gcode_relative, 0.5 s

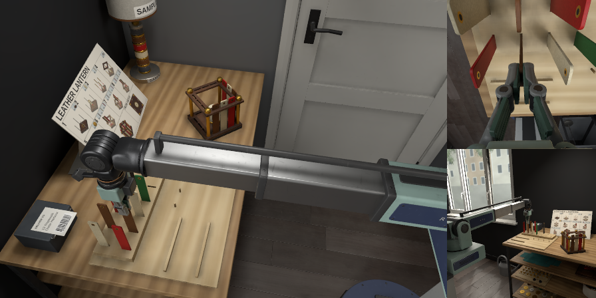R 943 36 160, 0 0 -100, 0 -100 0, 3. Base. Camera 604 458 917, 12 -66 -74, -98 -19 1

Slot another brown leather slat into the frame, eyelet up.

G91 G1 X-0.5 Y-1.1 Z36.8 A0.0 B0.0 C0.0 S0.0
